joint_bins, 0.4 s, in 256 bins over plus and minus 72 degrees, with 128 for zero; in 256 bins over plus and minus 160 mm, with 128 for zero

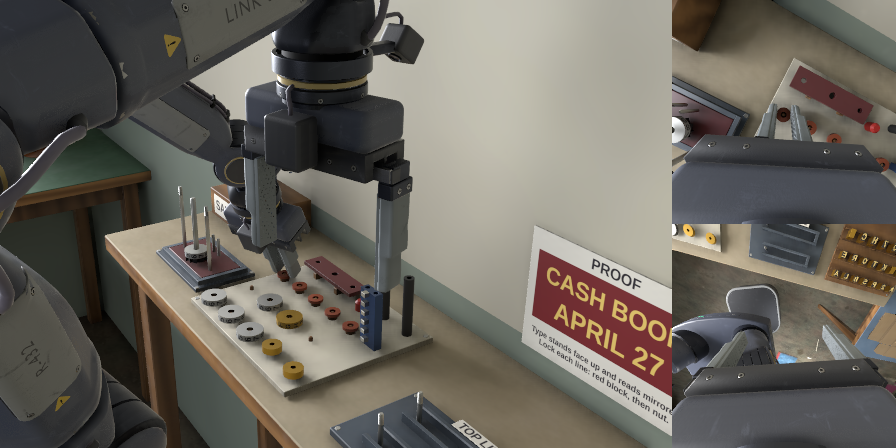R joints -5 -24 1 103 -20 102 3, 232 -306 300, 0 0 -100, 0 -100 0, 110. L joints -30 49 -16 88 -31 31 46, 598 64 23, 42 3 -91, 7 -100 0, 19. Torso joints 489. Camera -198 -657 567, 72 56 -41, 62 -79 0

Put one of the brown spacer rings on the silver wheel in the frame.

128 128 128 128 128 128 128 255 131 122 131 130 128 130 121 0 128
